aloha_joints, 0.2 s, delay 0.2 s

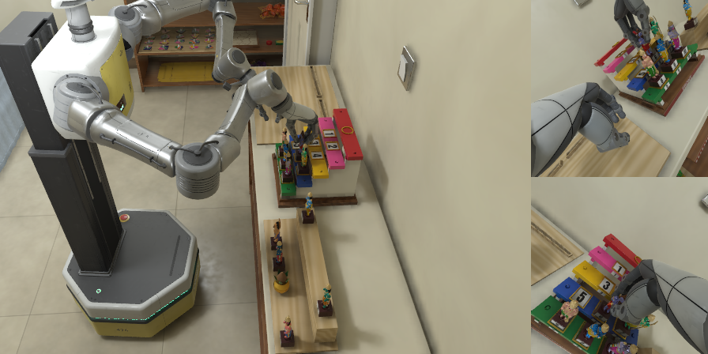R joints 74 48 -69 113 48 -78 72, 684 -81 173, 3 -2 -100, 98 18 3, 10, tips 16 37 134, 25 63 135, 7 63 135, -11 57 131. L joints 77 64 -99 132 15 -59 97, 589 124 101, 20 -7 -98, -93 31 -21, 27, tips 15 -29 134, 25 -72 135, 6 -73 135, -11 -73 131. Torso joints 668. Base. Camera 605 -1189 1045, -2 73 -68, 100 4 1
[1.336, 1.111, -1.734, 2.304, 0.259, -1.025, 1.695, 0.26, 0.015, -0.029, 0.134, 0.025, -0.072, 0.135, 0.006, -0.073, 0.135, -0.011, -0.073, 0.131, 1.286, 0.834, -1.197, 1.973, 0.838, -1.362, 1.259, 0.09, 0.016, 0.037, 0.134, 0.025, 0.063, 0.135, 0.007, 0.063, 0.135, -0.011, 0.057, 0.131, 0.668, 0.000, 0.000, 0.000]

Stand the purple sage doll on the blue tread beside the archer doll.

[1.336, 1.111, -1.734, 2.304, 0.259, -1.025, 1.695, 0.26, 0.015, -0.028, 0.134, 0.025, -0.072, 0.136, 0.006, -0.072, 0.136, -0.011, -0.073, 0.131, 1.287, 0.835, -1.196, 1.973, 0.841, -1.362, 1.257, 0.14, 0.016, 0.033, 0.134, 0.025, 0.066, 0.135, 0.007, 0.066, 0.135, -0.011, 0.061, 0.131, 0.668, 0.000, 0.000, 0.000]
